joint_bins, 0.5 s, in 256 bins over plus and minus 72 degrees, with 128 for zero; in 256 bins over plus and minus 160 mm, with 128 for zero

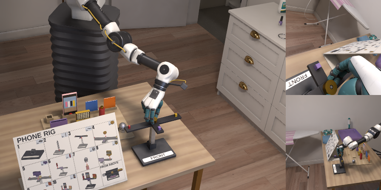R joints 48 28 34 -19 -87 93, 475 -619 185, 0 0 -100, -40 -92 0, 24, tips 13 25 124, 24 64 126, 6 64 125, -10 43 56, -22 41 51. Torso joints 454. Base. Camera 659 -2100 1373, -13 80 -58, 98 20 5

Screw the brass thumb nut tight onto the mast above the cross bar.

95 139 177 154 139 83 107 126 115 129 128 139 128 128 138 129 128 126 132 127 128 130 128 128 128 128
